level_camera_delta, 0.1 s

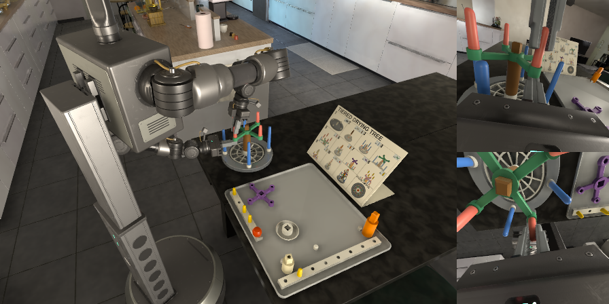R -8 750 1063, -22 97 -12, 48 0 -88, 13. L -11 818 1061, 98 0 20, 20 0 -98, 0. Base. Camera 1753, -3 64 77, 100 5 0

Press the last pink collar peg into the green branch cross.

R500502500500501500487 L500501500500500500501 B500500500
